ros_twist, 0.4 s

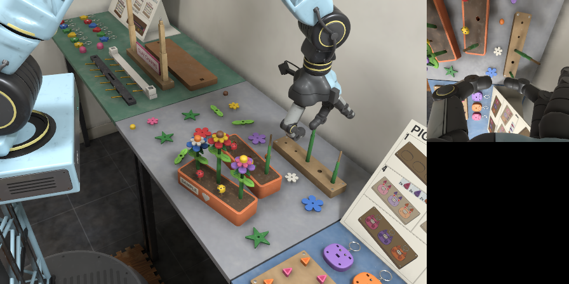R 708 -26 192, 6 3 -100, 92 38 7, 22, tips 0 -24 157, 30 125 157, 0 22 160, -30 123 159. Camera 276 -736 794, 21 75 -63, 97 -25 2

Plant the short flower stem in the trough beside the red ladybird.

twist: {linear: {x: 0.094, y: -0.028, z: -0.039}, angular: {x: -0.02, y: 0.00, z: 0.65}}
gripper: {position: 0.022}
thumb: {thumb_x: 0.000, thumb_y: 0.000, thumb_z: 0.000}
index: {index_x: 0.000, index_y: 0.000, index_z: 0.000}
middle: {middle_x: 0.000, middle_y: 0.000, middle_z: 0.000}
ring: {ring_x: 0.000, ring_y: 0.000, ring_z: 0.000}
